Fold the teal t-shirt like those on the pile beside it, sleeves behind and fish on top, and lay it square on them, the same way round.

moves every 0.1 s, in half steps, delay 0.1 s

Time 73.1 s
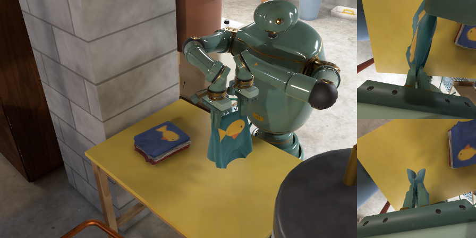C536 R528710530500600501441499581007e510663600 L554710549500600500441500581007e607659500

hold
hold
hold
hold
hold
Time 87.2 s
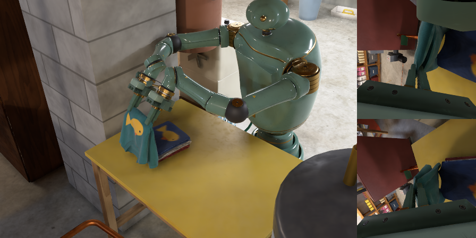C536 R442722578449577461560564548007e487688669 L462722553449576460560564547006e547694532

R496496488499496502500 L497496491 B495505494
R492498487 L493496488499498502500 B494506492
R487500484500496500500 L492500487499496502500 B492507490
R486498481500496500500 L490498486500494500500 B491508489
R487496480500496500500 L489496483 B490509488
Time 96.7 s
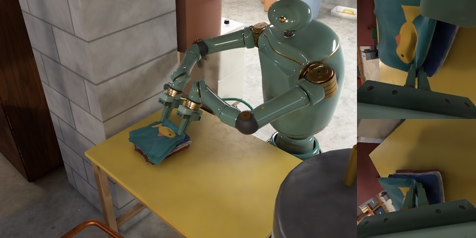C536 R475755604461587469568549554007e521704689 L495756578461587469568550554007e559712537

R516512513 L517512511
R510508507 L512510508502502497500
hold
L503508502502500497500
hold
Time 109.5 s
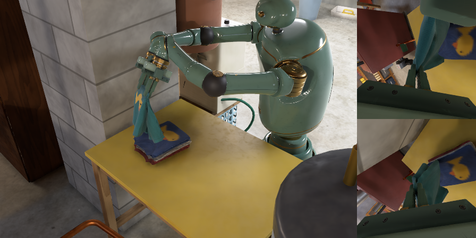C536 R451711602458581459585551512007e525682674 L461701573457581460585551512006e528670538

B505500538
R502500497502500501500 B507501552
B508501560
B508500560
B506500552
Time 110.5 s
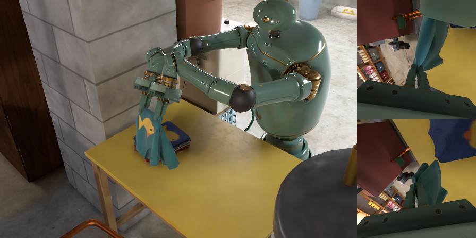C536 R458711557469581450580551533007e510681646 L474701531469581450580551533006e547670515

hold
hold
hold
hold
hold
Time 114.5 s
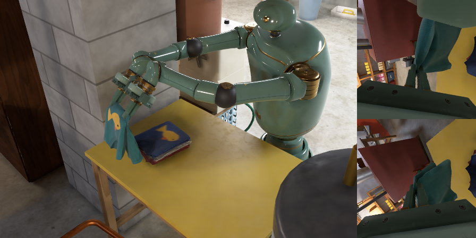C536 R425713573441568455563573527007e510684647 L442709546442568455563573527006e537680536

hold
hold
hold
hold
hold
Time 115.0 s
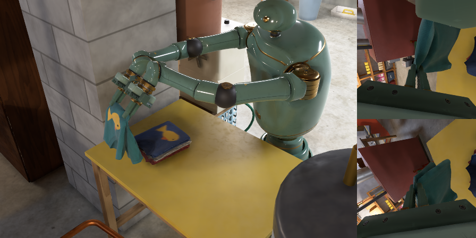C536 R425713573441568455563573527007e510684647 L442709546442568455563573527006e537680536

hold
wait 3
R502508501 L503508499502500501500
R502518501502498501500 L503518499503498502500
R502522501503496502500 L504524501503498502500
R502520501503496502500 L505524503502498504500
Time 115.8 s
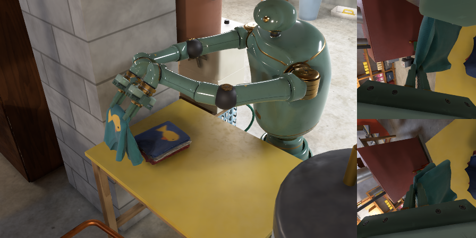C536 R425716573442568455562573529007e510686648 L442712546442568456562573529006e537682535

R503520502503496502500 L507524504502496504500
R503520502503496502500 L508524505503496502500
R507518504502496501500 L512522508504496501500
R510516507502494501500 L516518508503494499500
R512514510503494499500 L517514511503494499500
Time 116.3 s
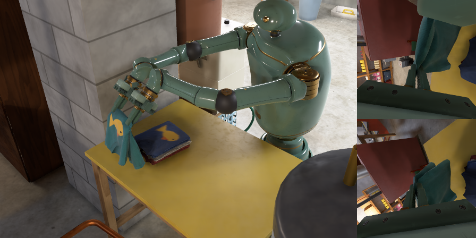C536 R426721574443568455560573533007e509689650 L444719548442569455560572534006e537686534

R512510510503496499500 L516510513503496499500
L510506507
R503500502 L506500502500498500500
hold
R502498501
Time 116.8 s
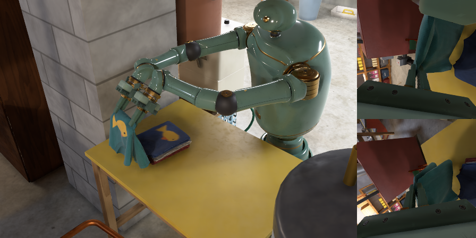C536 R428723576444569455560572535007e508690653 L446720549444569455560572536006e537687534

L500498500
hold
B498500500
L502498501 B489500500
B476499500
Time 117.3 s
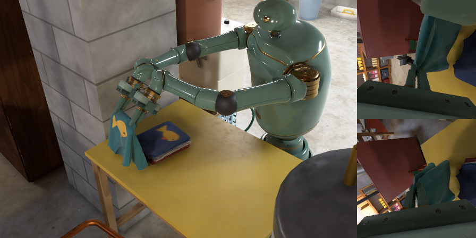C536 R429724576444569455560572535007e510690654 L447721549444570455560572536006e539687535

B467499500
B469499501
B480499500
hold
hold
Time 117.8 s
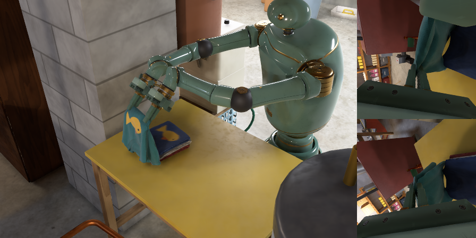C536 R441723579444569455560572535007e522690657 L460720553444569455560572536006e551687538

hold
hold
hold
hold
hold
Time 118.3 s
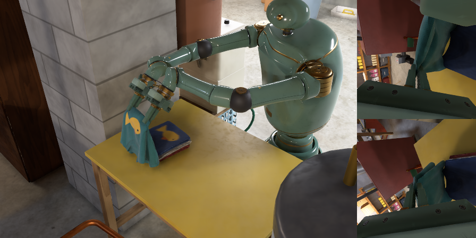C536 R441723579444569455560572535007e522690657 L459721553444569455560572536006e551687538

hold
hold
hold
hold
hold
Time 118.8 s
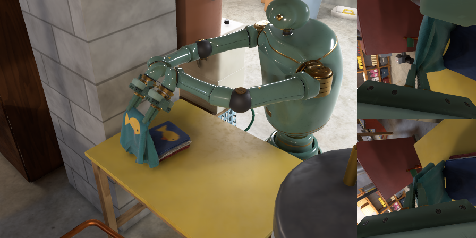C536 R441723579444569455560572535007e522690657 L459721553444569455560572536006e550687538

R510502507501498498500 L510502507501498498500
R519506510504498498500 L520506513502498497500
R525510516505498496500 L527510518502498497500
R527512518503498495500 L528512519503498495500
R528516519504498493500 L529516521504498493500
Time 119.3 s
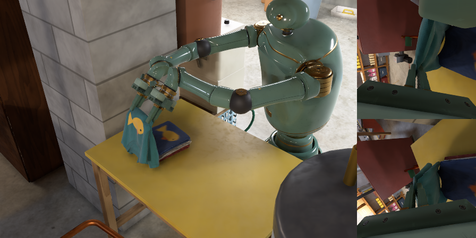C536 R445725582446572456561569538007e520692663 L464723556447572455561569538006e551688537

R528516519504496493500 L531518523504498493500
R529518521506498494500 L532520521506498494500
R529520521507498493500 L530522520507498493500
R530522520507498493500 L530524520507498493500
R530524520507500493500 L528526519508498496500
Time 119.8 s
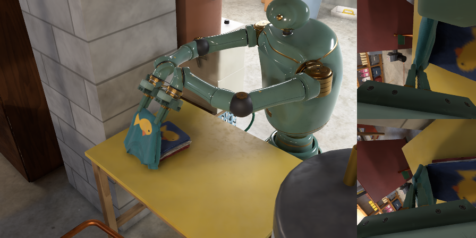C536 R453731588451577459565563543007e519694671 L472729562452577459565563542006e552691536

R527524520508500496500 L528526519508498496500
R525524516507498497500 L526526519506498494500
R522524517505498496500 L524526518505498496500
R521522516503498495500 L522524517504498498500
R520520513504496498500 L522522514504498498500
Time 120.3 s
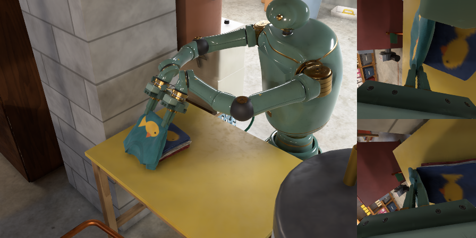C536 R459737592455581462567559546007e519696676 L478736567455581462566559547006e552695535

R517518511 L518518512
R510510507501498498500 L510510507
R503502502501500498500 L503502502501500498500
hold
hold
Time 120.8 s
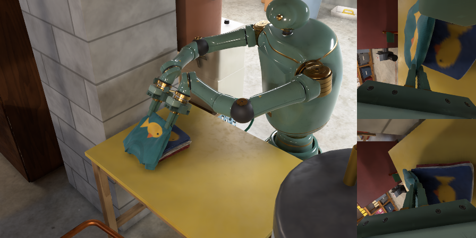C536 R461740594456582463567558548007e520697678 L480739568456582463567557548006e553696535

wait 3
L502498501
hold
hold
R504504508503500499500 L503504507502500501500
R507510514503502499500 L505510511
R511514517 L507516514502502501500
R512516518503504499500 L508518517503504499500
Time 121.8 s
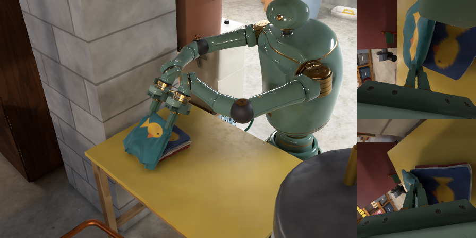C536 R462741596456582464567557548007e520698680 L481740570456582464567557548006e553697535

R515516517 L512520515503504499500
R517518518503502499500 L515520514503502499500
R520520518504502498500 L517520514506502499500
R521520516506502499500 L519522515
R522520517506502499500 L521522516504502498500
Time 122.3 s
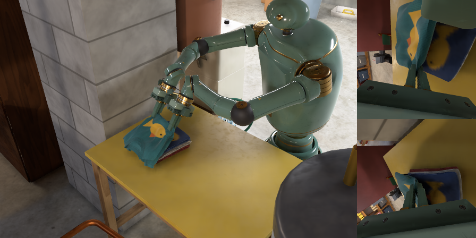C536 R466747600455583468569555547007e521700684 L484746574455583468569555548006e554701535

R523518515505502496500 L521522516504502498500
R523518515503500495500 L522520514505502496500
R525518514503500495500 L526518512503500495500e502502497
R526516512503500495500 L527516510503500495500
R527514510 L527512510502500497500
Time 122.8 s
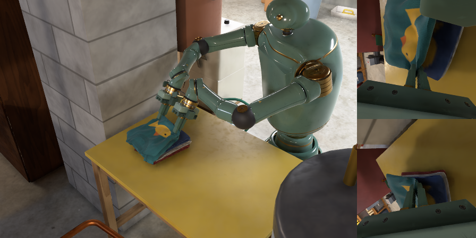C536 R472752604458586471571551548007e521701688 L490752578457586471571552548006e555703534

R525512509502500497500 L525512509502498497500
R523510508502498497500 L524510511502498497500
R521508509502498497500 L522508510502498497500
R519506508502496497500 L521506509502498497500
R511504505 L513504506501498498500
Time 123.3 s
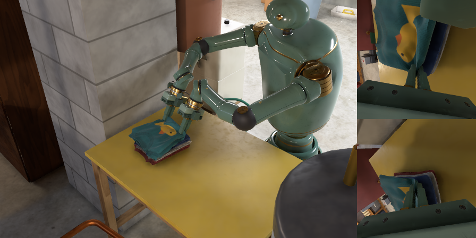C536 R478755607460587472572549550007e522703691 L496755580460587472571549550006e555704534

hold
hold
hold
R499486497 L501488498501498498500
R494472494503500499500 L499474494502498497500
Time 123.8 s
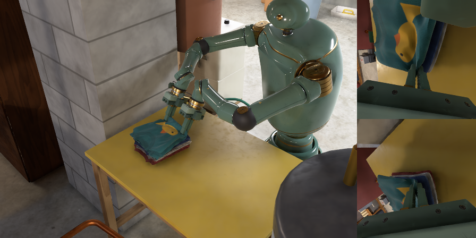C536 R478755607461588472572548551007e522702691 L497755581461588472571548551006e555704534

R493462493504498498500 L496466492503498495500
R493460493503498495500 L493462493503498495500
R491460492503498495500 L494460494503496495500
R492456490503496495500 L494456494503496495500
R492452490503496495500 L494452491504496493500
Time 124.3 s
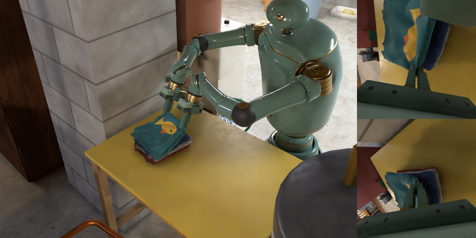C536 R476744605465590474572544554007e520695687 L495745579465590474572544554006e554697533

R492452490504496493500 L494450491504496493500
R490450489507496493500 L496450492504496493500
R492448487507496493500 L496450492505496492500
R493446486507496493500 L495448489507494493500
R493446486505496492500 L496446488507494493500
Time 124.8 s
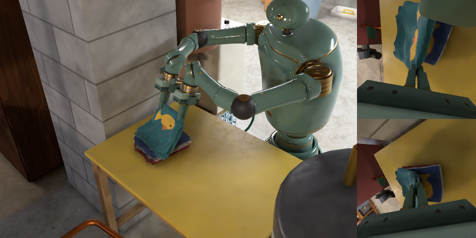C536 R474731601471593478573536558007e518686680 L494731576472593477572536559006e553688532

R493446486505494492500 L499446487508494491500
R495448485508494491500 L500448488507494490500
R501450484508494491500 L505452489507494490500
R505454484508492491500 L511456490508492491500
R508460484508488491500 L517460492508488491500
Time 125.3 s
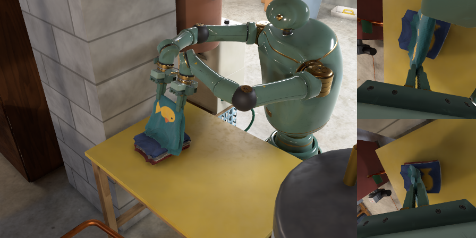C536 R473718597481597483572526565007e519675669 L494718573481597483572526565006e553679531

R513464480507486493500 L523464491508484491500
R515468477509482494500 L530468491507482493500
R518470476509480494500 L534470491507480493500
R521474475509482494500 L534474491507480493500
R520478480506484494500 L530478494506482494500
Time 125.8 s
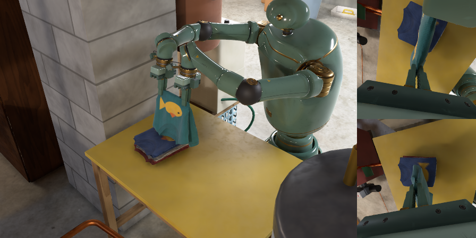C536 R477710591489599488562516577007e522668657 L502710571490599487561516577006e556670526

R512488489504490498500 L521488497
R505494496
L502500501501500498500
hold
hold
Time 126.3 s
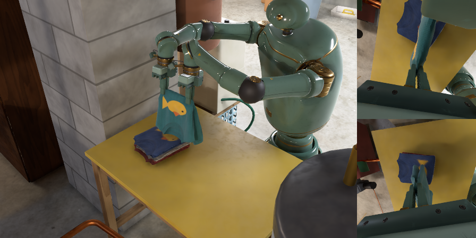C536 R478709589491599489559514580007e524666655 L504709571492599489558514580006e557668525

hold
R501500503
hold
hold
hold
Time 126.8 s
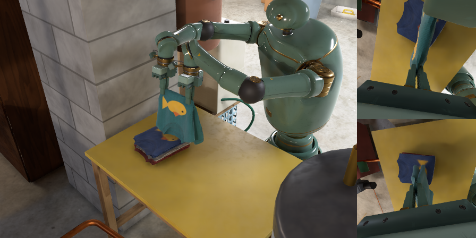C536 R478709590491599489559514580007e523667655 L504709571492599489558514580006e557668525

hold
hold
B500500503
B501501513
B502501527
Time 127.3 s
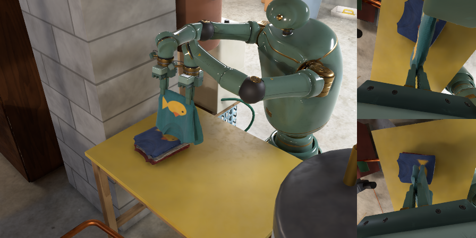C536 R479709587491599489557515581007e523667653 L505709569492599489557514581006e558668524

R502500497501498498500 B503502542
R503500499 B504503555
B504503564
B504503570
B505503573
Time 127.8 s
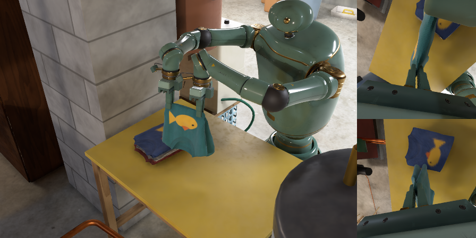C536 R488709554494599487539514591007e518667627 L518709541495599487539514591006e579669508

B505503572
B504504567
B504503558
B503502545
B502501532
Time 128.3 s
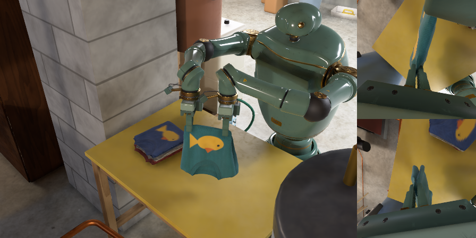C536 R507709520497599487518514598007e520667598 L539709514497599487518514597006e606669496

B501501516
hold
hold
B500500500
hold
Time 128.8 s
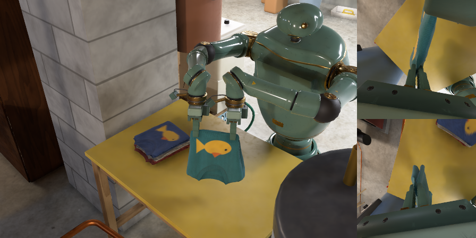C536 R510709516498599486515514598007e520667595 L541709511498599486515514598006e610669495

hold
hold
R508500503500492500500 L510500511500492500500
R516504505503486499500 L517504521503486499500
R522504507503482499500 L523506527503482499500
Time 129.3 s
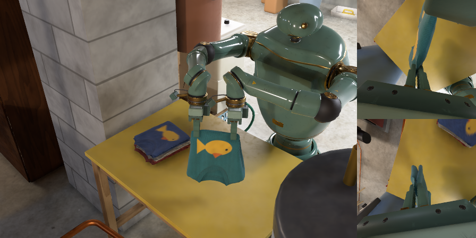C536 R511710516499599487510513599007e520667595 L543710513499599487510513599006e610668494

R523506505503480499500 L524504530504480501500
R524506506506478499500 L525504531504478501500
R529508507506476499500 L527508532506476499500
R531506508504474501500 L529508533506476499500
R531508508504474501500 L527508535504474501500
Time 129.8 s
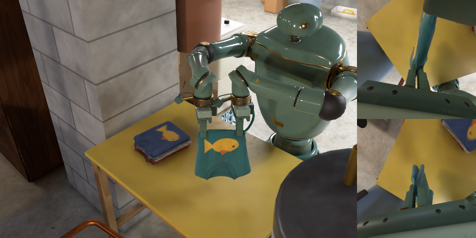C536 R518712518501600491489509599007e520667595 L550712521501600491490509599006e613665493

R531508508504474501500 L528508538504474501500
R533510508504474501500 L529510536504474501500
R535510509504476501500 L529508536504474501500
R537510510504476501500 L529510536504476501500
R539510509503474502500 L529510536504476501500e508500496
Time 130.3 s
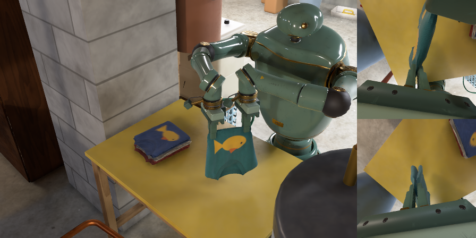C536 R527715520502600495467505594007e520667595 L557715531501600495467506594006e616662493

R539510509502476501500 L527510535504476501500
R539510509503476499500 L527510535504476501500
R537512510504478501500 L527510532503478499500
R537512510503478502500 L526510529502480501500
R538510508502480501500 L525510528502480501500
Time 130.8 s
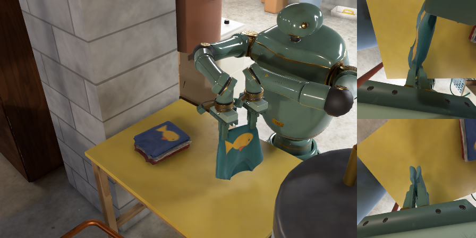C536 R537718522501600498447502585007e520668594 L564718539501600497448503585006e617660492

R535510509502480501500 L523510527503480502500
R535510509502482501500 L524510525503482502500
R532510509502484501500 L522510521502484501500
R531508508502484501500 L520508520501484498500
R529508507500486500500 L518508519503486499500
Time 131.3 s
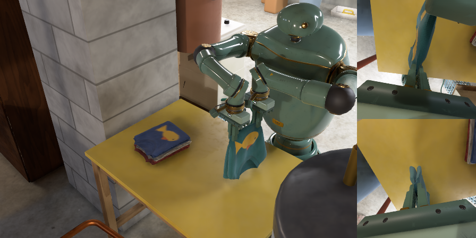C536 R545721525500600500434500576007e521668593 L570721545500600499434501575006e617659493

R524506506500488500500 L516506515502488501500
R514504504 L511504509
hold
hold
hold
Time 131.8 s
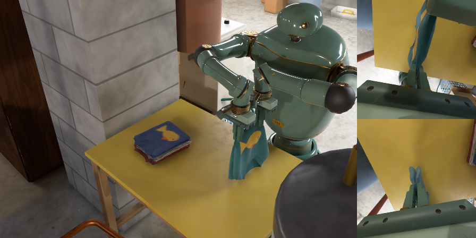C536 R549722525500600499431500572007e521669593 L572722548500600500431500572006e618658493

hold
hold
hold
hold
R502498501
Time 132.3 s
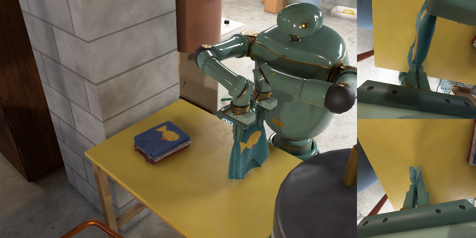C536 R549722525500600500431500572007e521669593 L572722548500600500431500572006e618658493

hold
R502498501500498500500
hold
hold
hold
R506500506 L504500508
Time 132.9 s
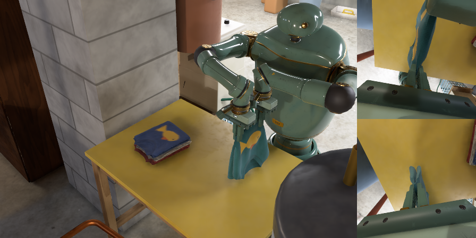C536 R549722525500600500430500572007e521669593 L572722548500600500431500572006e618658493

R510502511502500501500 L508500513
R512502515 L512502515
R513502516 L512502518
R511502519 L511504519
R510504521 L510504521
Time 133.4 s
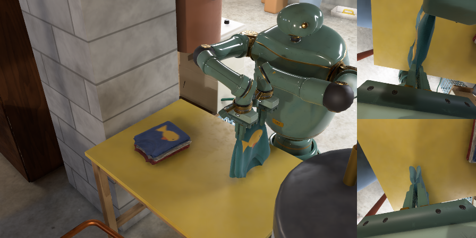C536 R551723529500600500430500572007e520669594 L574723552500600500431500572006e616657494

R510506521 L512504522e489502505
R510506521 L512504522e488508504
R508506524 L509508523e483502511
R507506526 L507508526e481498514
R504508527 L504508527
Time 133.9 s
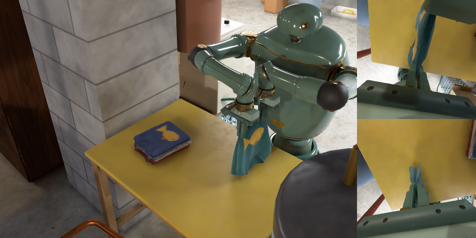C536 R553725535500600500430500572007e516671597 L577725557500600500431500572006e612658496

R501506524 L500506526
R499508523 L497508522
R496508521 L496508521
R494506520 L494506520
R492504519 L492504519
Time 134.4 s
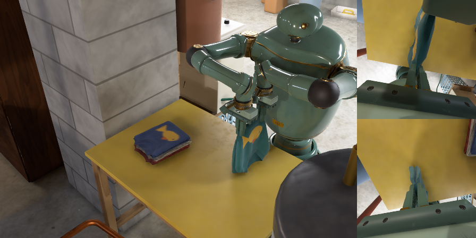C536 R553727541500600500430500572007e513672601 L575727563500600500431500572006e607658500

R490504515 L492504516
R491504513 L491504513
R495504504 L495504504
R499502494 L499504494
R502504487 L502504487
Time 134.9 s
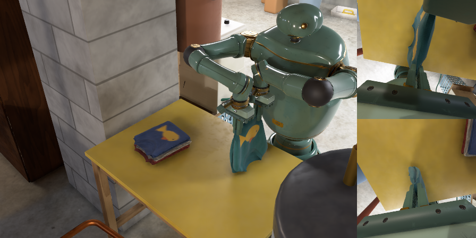C536 R551728543500600500430500572007e511673603 L574729565500600500431500572006e605659502

R503504485 L503504485
R502504487 L502504487
R500504486 L500504486
R499504483 L499504483
R500504481 L500504481
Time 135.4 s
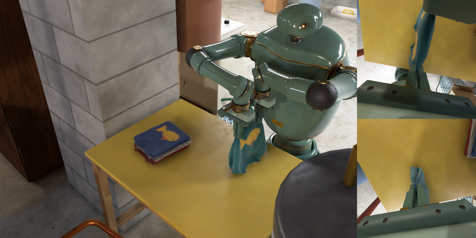C536 R551730538500600500430500572007e513674600 L574730561500600500431500572006e607660499

R500504481 L500504481
R500504481 L500504481
R498504482 L499504480
R498504482 L499502480
R499502480 L498502482
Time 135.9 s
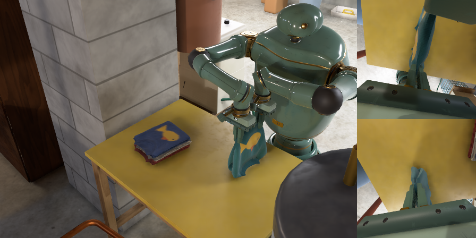C536 R550731533500600501430499572007e516674597 L573731555500600500431500572006e611662495

R498502482 L498504482e513512487
R498504482 L498504482e508516491
R495504482 L497504483
R494504484 L494504484
R494500484 L494502484
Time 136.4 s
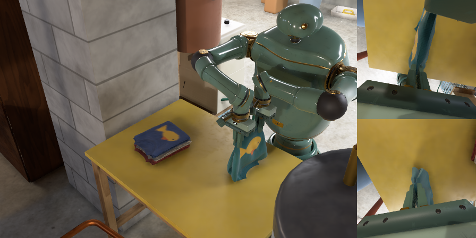C536 R549732528500600501430500572007e519675594 L572732550500600500431500572006e614665493

R497502486 L495504485
R496504488 L494504487
R495504489 L495504489
R495502489 L497502491
L499500494
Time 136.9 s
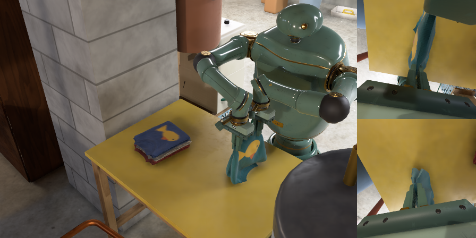C536 R548733525500600500430500572007e521676592 L571734547500600500431500572006e615667491

hold
hold
hold
hold
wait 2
R496500502 L496500502500498500500
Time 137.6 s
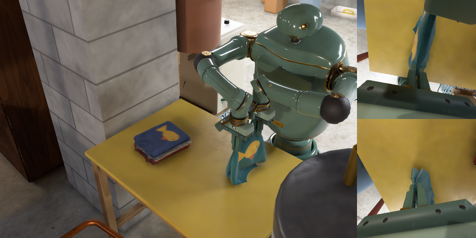C536 R548734524500600500430500572007e521676592 L571734547500600500431500572006e615667491

R491502503 L492500504
R487502506498500499500 L488502507
R487502506 L487502506
R487502506 L485504505
R484504506 L485504505
